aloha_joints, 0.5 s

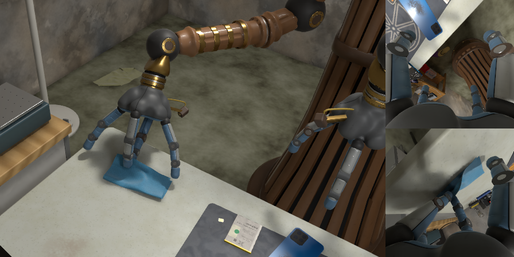R joints 14 2 22 87 29 -64 -53, 633 -476 784, 60 12 -79, 78 14 61, 0, tips 0 -4 181, 115 0 177, 0 14 183, -115 0 177. L joints -29 7 -4 106 0 -113 123, 496 -26 909, 0 0 -100, 0 -100 0, 195, tips 0 110 179, 110 0 179, 0 -110 179, -110 0 179. Torso joints 527. Camera 1195 -78 1479, -70 -31 -65, -49 87 11
[-0.507, 0.125, -0.070, 1.856, 0.008, -1.980, 2.150, 1.00, 0.000, 0.110, 0.179, 0.110, 0.000, 0.179, 0.000, -0.110, 0.179, -0.110, 0.000, 0.179, 0.242, 0.027, 0.378, 1.525, 0.509, -1.113, -0.934, 0.00, 0.000, -0.004, 0.181, 0.115, 0.000, 0.177, 0.000, 0.014, 0.183, -0.115, 0.000, 0.177, 0.527]

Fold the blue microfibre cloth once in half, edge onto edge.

[-0.507, 0.125, -0.070, 1.856, 0.008, -1.980, 2.150, 1.00, 0.000, 0.110, 0.179, 0.110, 0.000, 0.179, 0.000, -0.110, 0.179, -0.110, 0.000, 0.179, 0.243, 0.027, 0.378, 1.525, 0.509, -1.114, -0.934, 0.00, 0.000, 0.000, 0.178, 0.123, 0.000, 0.173, 0.000, 0.001, 0.174, -0.123, 0.000, 0.173, 0.527]
